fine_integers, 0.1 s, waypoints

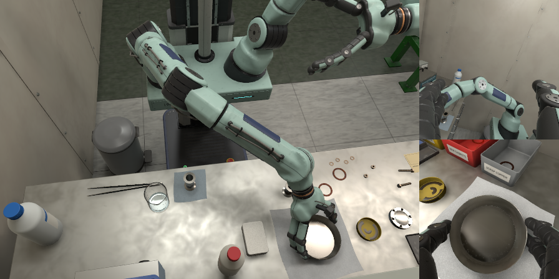R 778 239 932, 52 31 -80, 53 -85 1, 128, tips 0 -78 176, 15 75 178, -15 70 178. L 420 186 1413, -6 -100 -7, -91 2 42, 152, tips 0 92 177, 15 -91 178, -15 -91 178. Camera 955 -142 1876, -51 9 -86, 14 99 2
77791,23913,93201,-27174,-7786,-9182,12795,0,-7770,17623,1517,7521,17849,-1517,7031,17841,41954,18638,141318,14125,-9602,8163,15230,0,9203,17656,1517,-9064,17800,-1517,-9063,17800

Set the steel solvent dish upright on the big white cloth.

77758,23898,93629,-27166,-7779,-9182,14599,0,-8653,17618,1517,8543,17812,-1517,8309,17803,41997,18617,141343,14096,-9624,8142,15230,0,9206,17655,1517,-9065,17799,-1517,-9065,17799
